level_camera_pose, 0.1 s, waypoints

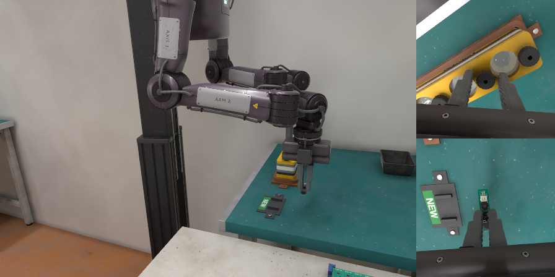R 229 375 726, 0 100 0, 92 0 -40, 8. L 281 357 1023, 0 100 0, 87 0 49, 36. Base. Camera 446, -2 31 95, 100 5 0
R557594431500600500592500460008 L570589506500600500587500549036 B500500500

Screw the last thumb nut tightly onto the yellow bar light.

R557594432500600500592500460005 L570589506500600500555500583036
